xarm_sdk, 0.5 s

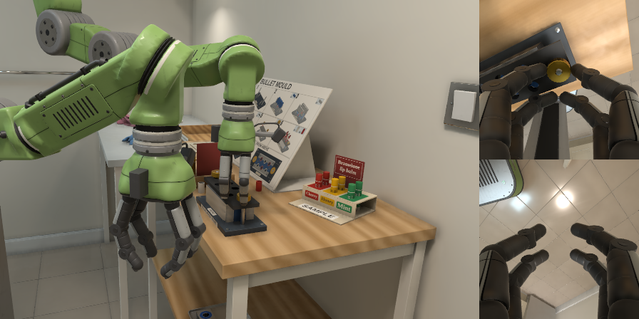R 494 -276 74, 0 0 -100, 98 -21 0, 28, tips 18 -22 147, 18 22 147, -18 22 147, -18 -22 147. L 562 -13 76, -1 0 -100, 7 -100 0, 27, tips 19 21 147, 18 -22 147, -18 -9 142, -18 9 142. Base. Camera 650 -741 346, -11 96 -26, 99 12 4
right.set_servo_cartesian([494.4, -276.0, 74.0, -179.9, 0.1, 77.8])
right.set_gripper_position(189)
right.move_thumb(18.3, -22.3, 146.6)
right.move_index(18.4, 21.7, 146.5)
right.move_middle(-18.4, 21.6, 146.7)
right.move_ring(-18.4, -21.8, 146.6)
left.set_servo_cartesian([561.9, -13.0, 76.4, -179.8, 0.4, 4.1])
left.set_gripper_position(183)
left.move_thumb(19.3, 21.0, 146.5)
left.move_index(18.4, -22.1, 146.9)
left.move_middle(-18.4, -9.0, 142.1)
left.move_ring(-18.4, 8.6, 142.4)
base.move(0.0, 0.0, 0.0)

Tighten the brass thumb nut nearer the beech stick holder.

right.set_servo_cartesian([494.4, -275.9, 74.2, -179.9, 0.1, 77.8])
right.set_gripper_position(192)
right.move_thumb(18.3, -22.4, 146.7)
right.move_index(18.4, 22.5, 146.4)
right.move_middle(-18.4, 22.0, 146.8)
right.move_ring(-18.4, -21.7, 146.8)
left.set_servo_cartesian([561.8, -12.8, 76.1, -179.8, 0.4, 4.0])
left.set_gripper_position(235)
left.move_thumb(18.2, 25.1, 146.6)
left.move_index(18.4, -26.2, 146.4)
left.move_middle(-18.4, -24.8, 146.7)
left.move_ring(-18.4, 24.7, 146.9)
base.move(0.1, 0.0, 0.0)
